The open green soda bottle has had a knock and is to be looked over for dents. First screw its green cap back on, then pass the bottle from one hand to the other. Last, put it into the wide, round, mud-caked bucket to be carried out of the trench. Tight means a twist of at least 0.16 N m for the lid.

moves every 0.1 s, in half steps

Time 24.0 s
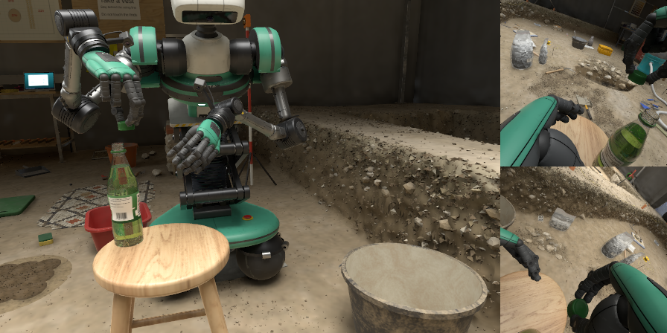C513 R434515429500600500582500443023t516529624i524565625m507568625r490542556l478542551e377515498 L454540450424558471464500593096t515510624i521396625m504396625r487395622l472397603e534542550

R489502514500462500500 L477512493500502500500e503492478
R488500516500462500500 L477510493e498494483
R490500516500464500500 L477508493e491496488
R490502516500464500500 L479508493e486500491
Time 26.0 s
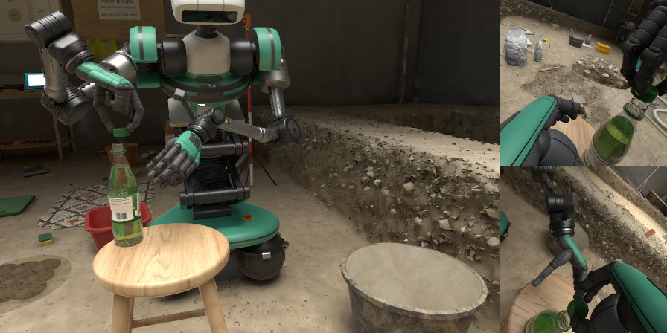C513 R427519440500600500599500516023t516529624i524565625m507568625r490542556l478542551e371508498 L442546445423558471465500594096t515510624i521397625m504396625r488395622l472398603e527541544

L468528480i500501500
L462532479t500497501i500503501m500503500r500502500
L465528482m500503500r500503500l500502501
L470522487t500495500i500504500l500499500e474496488
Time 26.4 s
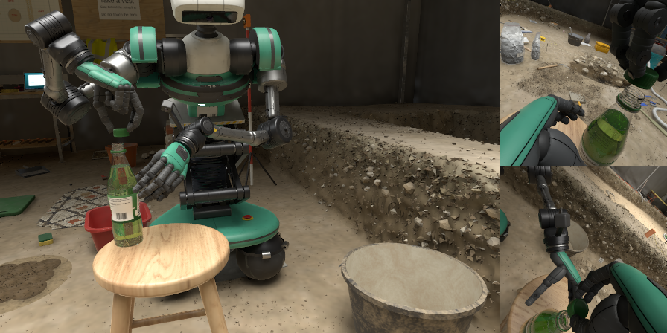C513 R427520439500600500599500516023t516529624i524565625m507568625r490542556l478542551e371508498 L435552441423558472465499594094t515508624i521399626m504399625r488398622l472398604e519540541

Rt505531487i497483494r500501500 L474520490t500497500i500502500r500505500l500502501e486492482
L476520490t500492501i500503500m500502500r500506500l500506503e493488478
L478516491t499499500i500501500r500502500l500501501e493488478
L479512493t499496500i500504500m500505500r500504500l500502501e491490484
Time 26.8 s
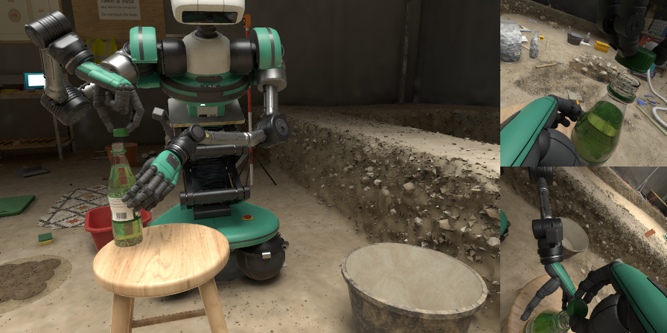C513 R427520439500600500599500516023t517529624i524565625m507567625r490543556l478542551e371508498 L429557438423557471465499594085t515502625i521403626m504401625r488403622l472402606e517538537

L488506497m500505500l500502501e494494490
L496500499t500499500i501500500m500501500
L500500500t501486501i500507501m500504500
Lt500499500i500501500m500503500r500502500l500502501
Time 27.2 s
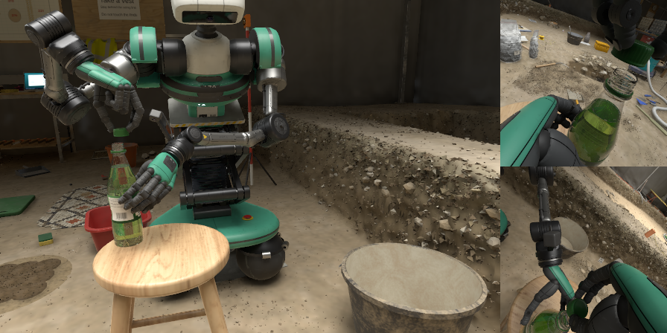C513 R427520439500600500599500516023t517529624i524565625m507567625r490543556l478542551e371508498 L428558438423558471465499594072t515494625i521408626m504406625r488406622l472405607e516537536

Lt500499499i500502499m500505500r500505500l500504502
Rt502531488 Lt500502499i500501499m500505500r500505500l500504502
Lt500498499i500503499m500505500r500505500l500504501
Lt500496500i500506500m500505500r500505500l500505501
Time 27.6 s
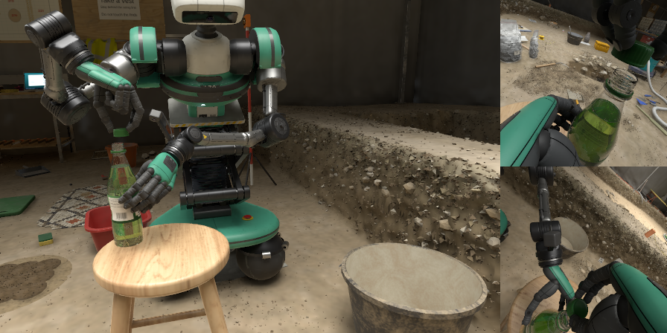C513 R427520439500600500599500516023t517528624i524565625m507567625r490543556l478542551e371508498 L428557438423557471465499594068t515494624i521411625m504412625r488413622l473412610e516537536

Lt500495500i500506500m500505500r500505500l500503500
Lt500495500i500506500m500505500r500505500l500500499
Lt500496500i500506500m500505500r500505500
Lt500496500i500501500m500505500r500505500l499497498
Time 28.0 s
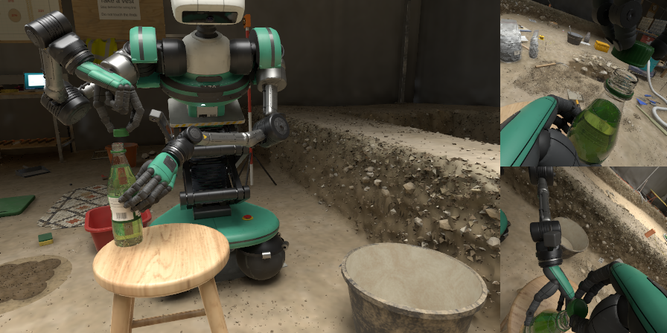C513 R427520439500600500599500516023t517528624i524565625m507567625r490543556l478542551e371508498 L428558438423557471465499593058t515490624i521417625m504417625r488418622l474417611e516537536

Lt500493500i500503500m500501500l499500498
Lt501480497i500510499m500504499l499503498
Lt502467493i499517498m500507498
Lt503466492i499519498m500509498
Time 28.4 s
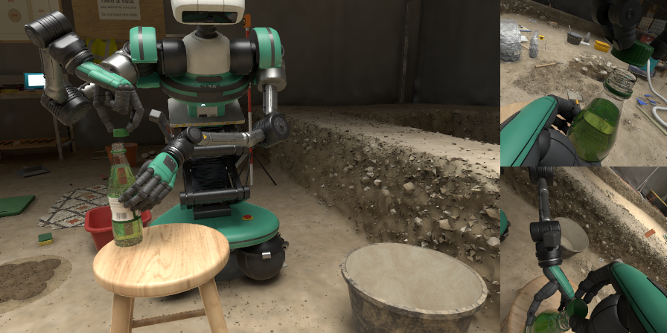C513 R427520439500600500599500516023t517528624i524565625m507567625r490543556l478542551e371508498 L428558438423558471465499594054t515487624i521417625m504417625r488421622l473420609e516537536

Lt503466492i499521497m500513498r500502500l500501500
Li500522497r500503500l500502500
Lr500503500
Lr500504499
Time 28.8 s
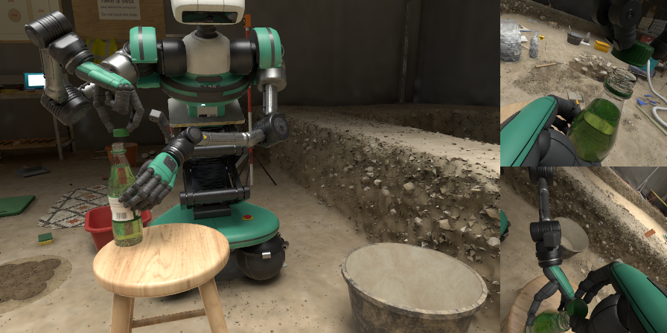C513 R427520439500600500599500516023t517528624i524565625m507567625r490543556l478542551e371508498 L428558438423557471465499594053t515486624i521418625m504418625r488423622l473422609e516537536

hold
R493500496
R486502491 Lt503465491r500503500
R487506493
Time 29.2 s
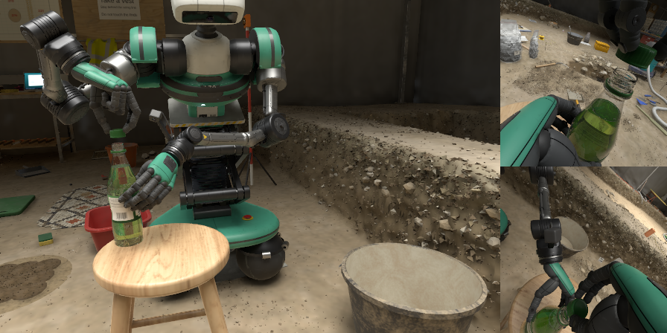C513 R425520438500600500599500516023t517528624i524565625m507567625r490543556l478542551e371508498 L428558438423557471465499594053t515487624i521419625m504419625r488424621l473422609e516537536

R496508499
R500510502
R500510500
R500508500t501531488i497484495
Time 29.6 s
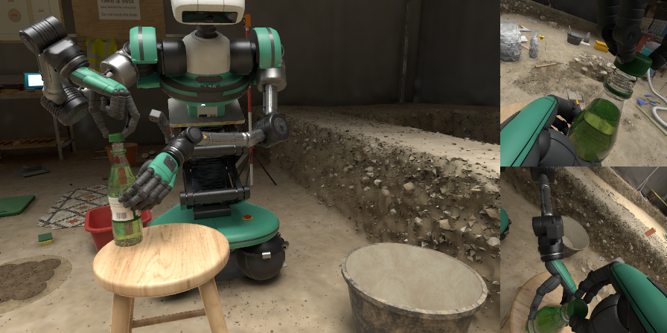C513 R425522438500600500599500516023t517528624i524565625m507567625r490543556l478542551e371509498 L428558438423558471465499594053t515487624i521419625m504419625r488424621l473422609e516537536

hold
R502500502
R500502502
R500504502
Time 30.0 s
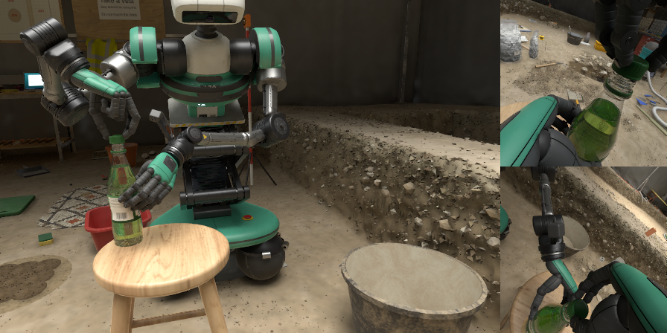C513 R425523438500600500599500516023t515528624i524565625m507567625r490543556l478542551e370509499 L428558438423558471465499594053t515487624i521419625m504419625r488424621l473422609e516537536

R500504500t504532487
hold
R500502500
R500502502
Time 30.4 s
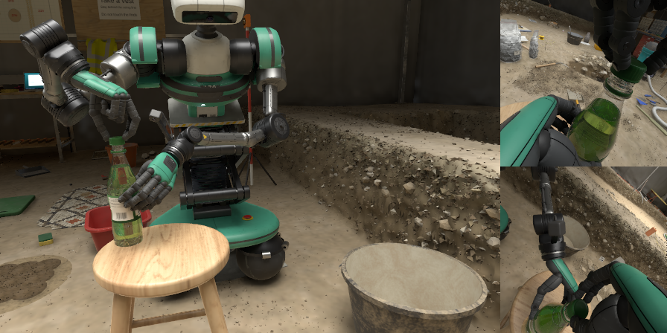C513 R425524438500600500599500516023t515528624i524565625m507567625r490543556l478542551e370509499 L428558438423558471465499594053t516486624i521419625m504419625r488424621l473422609e516537536

R500502502
hold
R500500500
hold
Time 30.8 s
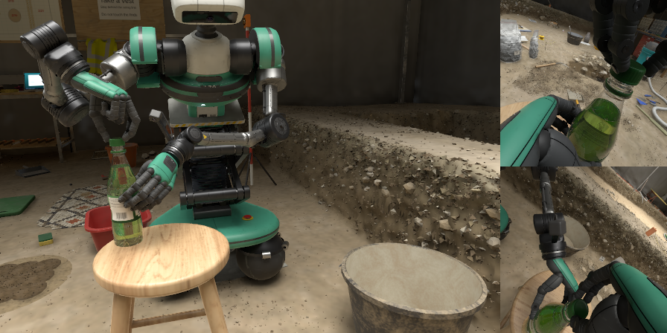C513 R425524438500600500599500516023t515528624i524565625m507567625r490543556l478542551e370510499 L428558438423558471465499594053t516486624i521419625m504419625r488424621l473422609e516537536

Lt501465491
hold
R502502502
R502506502
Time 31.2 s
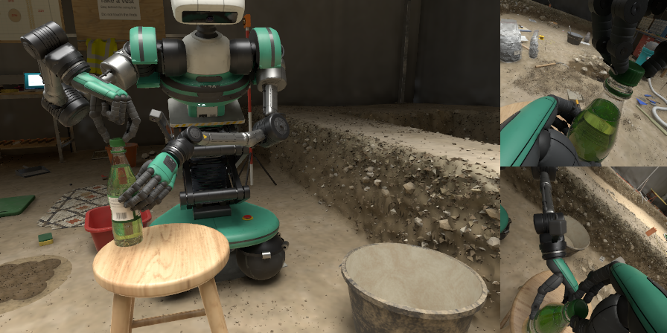C513 R425525438500600500599500516023t515528624i524565625m507567625r490543556l478542551e370510499 L428557438423557471465499594053t515486624i521419625m504419625r487424622l473422609e516537536

R500508500
R500508500
hold
hold
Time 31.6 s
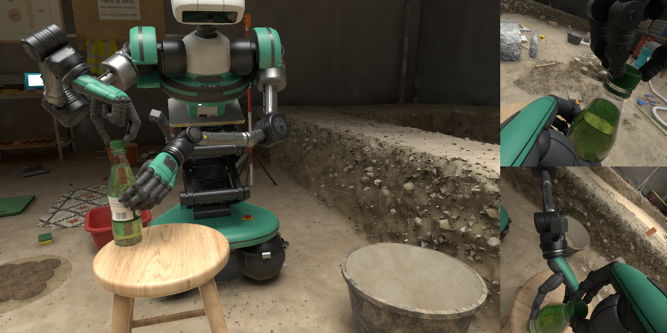C513 R425526438500600500599500516023t515528624i524565625m507567625r490543556l478542551e370510500 L428557438423557471465499594053t515486624i521419625m504419625r487424622l473422609e516537536

R500504500500500500500
hold
hold
R500502500500522500500t505536484i497482493m499481492
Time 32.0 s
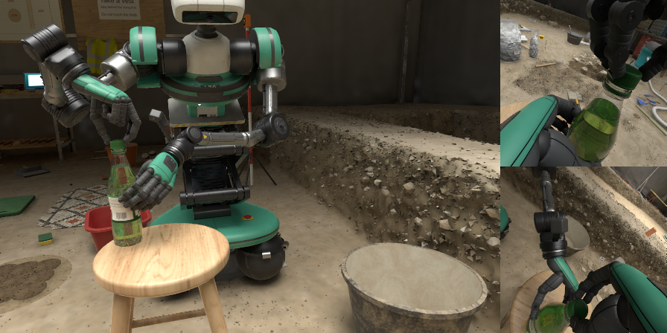C513 R425526438500600500599500514023t515528624i524565625m507567625r490543556l478542551e370510500 L428557438423557471465499594053t515486624i521419625m504419625r487424622l473422609e516537536

R500502502500558500500t506537483i497481493m499481491
R498504502502584500500
R500502502502594500500
R500502500500596500500
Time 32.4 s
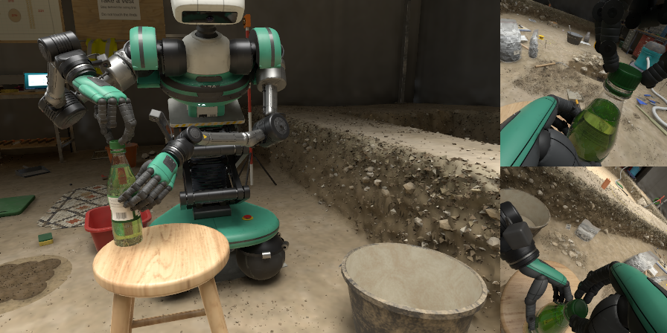C513 R425526438500600501593501463022t517528624i525564625m507567624r490543556l478542551e362512508 L428557438423557472465499594053t515486624i521419625m504419625r487424622l473422609e516537536

R502502500500596498500
R502502502500596498500
R502502500500596500500
R502502500502596500500
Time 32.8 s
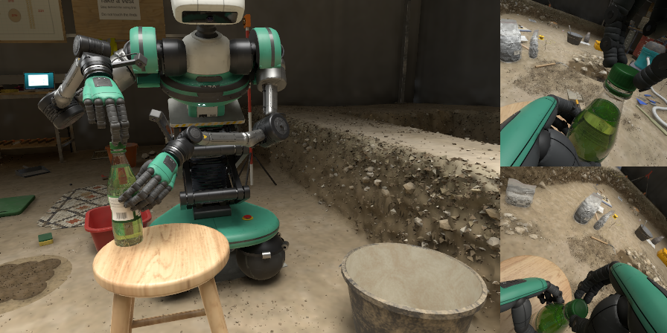C513 R425526438500600500547500412022t517528624i525564625m507567624r490543556l478542551e359513513 L428557438423558471465499594053t515486624i521419625m504419625r487424622l473422609e516537536

R502502500502596498500
R502502498500596500500
R502502498500594500500
R504502499502594500500
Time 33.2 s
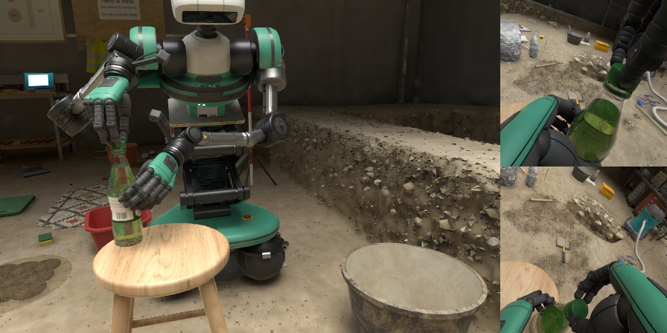C513 R425526438501600500471500404022t517528624i525564625m507566624r490543556l478542551e369518507 L428557438423558471465499594053t515486624i521419625m504419625r487424622l473422609e516537536

R504500499505596495500
R504502499502574500500
R494504501501538506500 L498500502498500500500
hold
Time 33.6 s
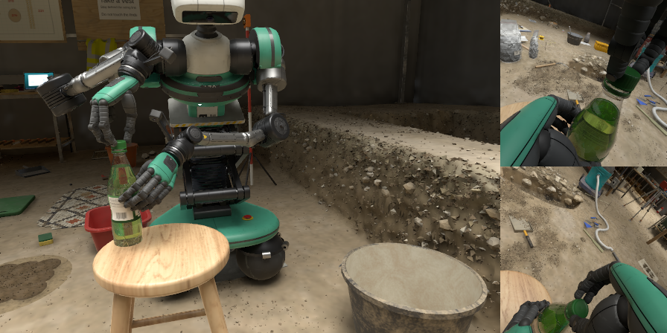C513 R425526438500600499433499425022t516528624i525564625m507567624r490543556l478542551e370503495 L428557438423557471465500594053t515486624i521418625m504418625r487424622l473422609e516537536

hold
hold
R500500500500500500500
L500498500
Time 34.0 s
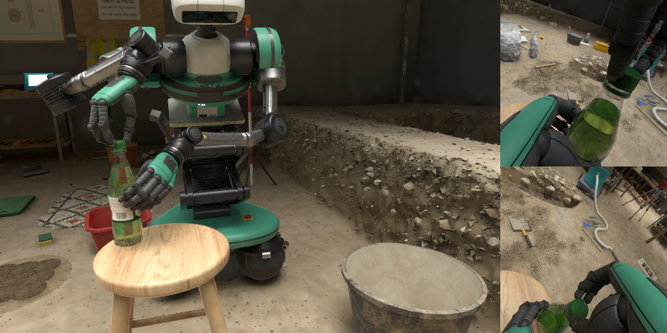C513 R425526438500600499433499426022t516528624i525564625m507567624r490543556l478542551e370502495 L428557438423557471465500594053t515486624i521418625m504418625r487424622l473422609e516537536

hold
hold
hold
hold
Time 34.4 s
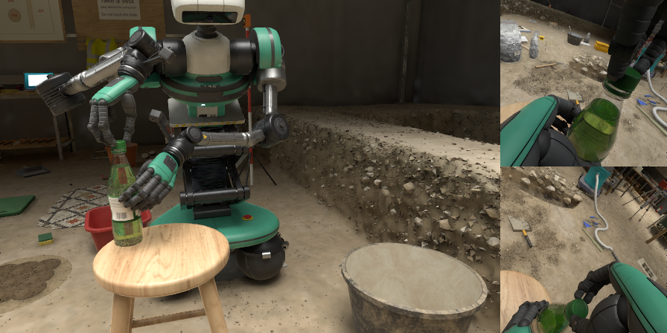C513 R425526438500600499433499425022t516528624i525564625m507567624r490543556l478542551e370502495 L428557438423558471464500593053t515486624i521418625m504418625r487424622l473422609e516537536

hold
hold
Rt503528489i497487495m499487495
Rt501508498i499496499m500496499
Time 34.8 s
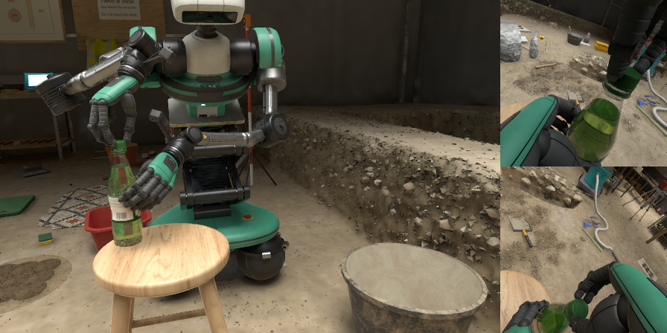C513 R425526438500600499433499425023t516528624i525564625m507567624r490543556l478542551e370502495 L428557438423557471464500593053t515486624i521418625m504418625r487424622l473422609e516537536

Rt500499500i500501500m500501500
Rt500499500i500501500m500501500
Rt500499500i500502500m500502500
Rt501499500i500502500m500502500
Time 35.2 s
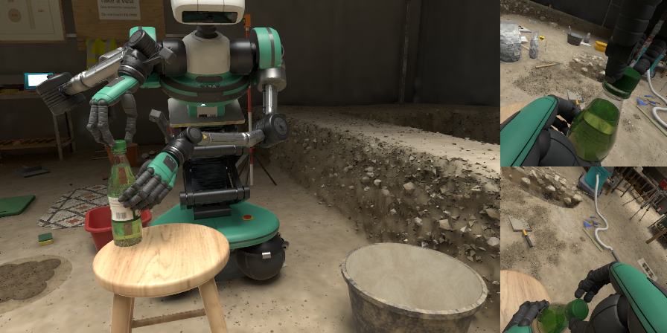C513 R425526438500600500433500425028t516525624i525566625m507569624r490543556l478542551e370502495 L428557438423557471464500593053t515486624i521419625m504418625r487424622l473422609e516537536

Rt501497500i500504500m500504500
hold
Rt500497500r500499502l500499502
Rt499499500i499501500m500499501r500497504l500499503
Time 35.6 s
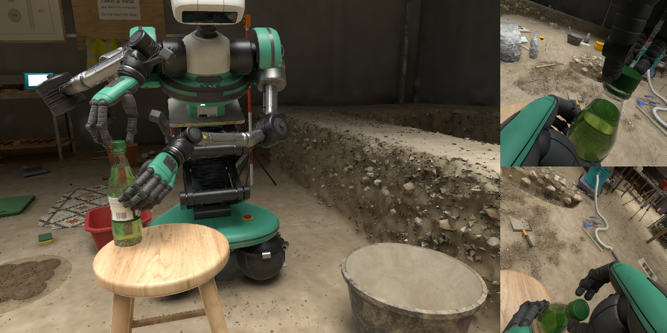C513 R425526438500600500433500425034t517522624i525570625m507572624r490542557l478541552e370502495 L428557438424557471464500593053t515486624i521419625m504418625r487424622l473422609e516537536

Rr500498506l501498506
Rt499501500r500499504l500500504
Rt499501500l500500502
R500498502500492500500t499497500i500504500m500503500r500500502l500500502
